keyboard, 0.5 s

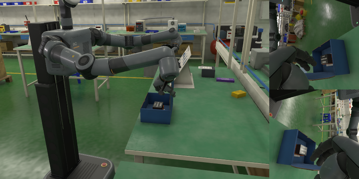R 148 400 1010, 50 76 41, -63 1 77, 43, tips 17 17 124, 26 77 125, 6 77 125, -15 77 121. L 251 406 1493, 31 77 -56, 87 0 49, 78, tips 17 1 124, 28 -94 125, 6 -94 124, -17 -94 121. Base. Camera 1413, -1 35 94, 100 2 0

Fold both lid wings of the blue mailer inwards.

L> d3 r6 s3 k1 e3 l1 x1
